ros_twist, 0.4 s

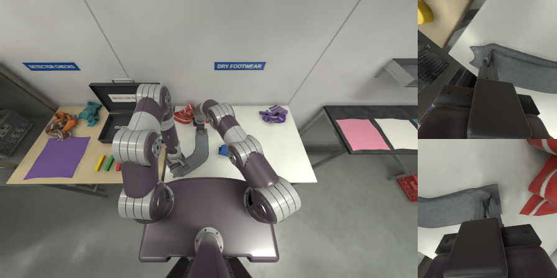R 539 53 877, 1 1 -100, 100 -1 1, 13. L 262 185 882, -21 5 -98, 58 -80 -17, 3. Base. Head 0 60. Camera 10 1 1689, 50 0 -87, 0 -100 0

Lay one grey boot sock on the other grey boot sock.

right_twist: {linear: {x: 0.032, y: -0.002, z: 0.001}, angular: {x: 0.00, y: 0.00, z: 0.00}}
right_gripper: {position: 0.036}
left_twist: {linear: {x: 0.000, y: 0.000, z: 0.000}, angular: {x: 0.00, y: 0.00, z: 0.00}}
left_gripper: {position: 0.002}
cmd_vel: {linear: {x: 0.000, y: 0.000}, angular: {z: 0.000}}
head: {pan: 0.00, tilt: 0.00}
